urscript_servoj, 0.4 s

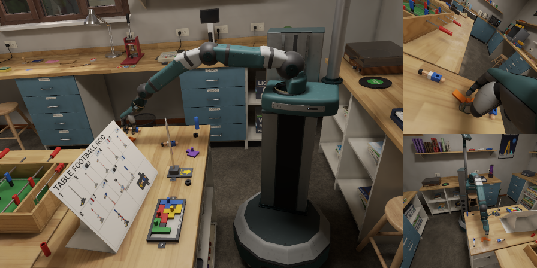R joints 78 73 51 21 18, 239 -745 879, 18 4 -98, -4 -100 -5, 11, tips 15 28 125, 15 65 126, 6 44 74. Torso joints 703. Base. Camera 1312 106 1608, -79 -34 -51, -34 93 -9
servoj([1.3665, 1.2703, 0.8841, 0.3648, 0.3107])
rq_move(225)
set_thumb([0.015, 0.028, 0.125])
set_index([0.015, 0.065, 0.126])
set_middle([0.006, 0.044, 0.074])
set_torso([0.703])
set_base([0.000, 0.000, 0.0000])

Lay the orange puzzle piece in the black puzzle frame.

servoj([1.3998, 1.4072, 0.7041, 0.3589, 0.3120])
rq_move(224)
set_index([0.015, 0.066, 0.126])
set_middle([0.006, 0.044, 0.073])
set_base([0.000, 0.000, 0.0004])
